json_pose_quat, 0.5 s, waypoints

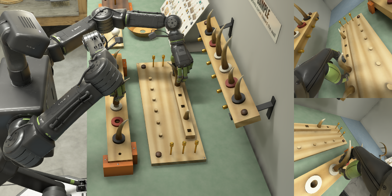R 329 78 113, 1 -2 -100, 53 -85 2, 11, tips 14 34 124, 24 61 125, 6 58 125, -10 43 56, -22 42 51. L 594 223 67, 0 0 -100, -26 96 0, 38, tips 15 -21 124, 24 -73 125, 6 -73 125, -10 -40 66, -22 -39 59. Base. Camera 305 -970 1089, 10 72 -69, 99 -12 2
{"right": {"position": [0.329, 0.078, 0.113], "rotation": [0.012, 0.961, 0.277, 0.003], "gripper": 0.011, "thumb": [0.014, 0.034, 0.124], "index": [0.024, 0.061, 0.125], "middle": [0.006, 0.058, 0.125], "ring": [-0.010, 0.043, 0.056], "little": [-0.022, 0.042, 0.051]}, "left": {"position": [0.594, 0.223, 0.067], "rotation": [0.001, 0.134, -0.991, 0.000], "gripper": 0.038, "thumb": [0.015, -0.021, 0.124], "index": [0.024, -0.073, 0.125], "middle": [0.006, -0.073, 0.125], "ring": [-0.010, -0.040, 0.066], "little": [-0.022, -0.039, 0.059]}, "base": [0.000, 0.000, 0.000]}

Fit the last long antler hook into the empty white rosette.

{"right": {"position": [0.329, 0.078, 0.103], "rotation": [0.013, 0.961, 0.277, 0.003], "gripper": 0.000, "thumb": [0.017, 0.055, 0.116], "index": [0.021, 0.046, 0.119], "middle": [0.006, 0.048, 0.120], "ring": [-0.010, 0.044, 0.056], "little": [-0.021, 0.042, 0.051]}, "left": {"position": [0.595, 0.223, 0.067], "index": [0.024, -0.074, 0.125], "middle": [0.006, -0.074, 0.125], "little": [-0.021, -0.040, 0.059]}}
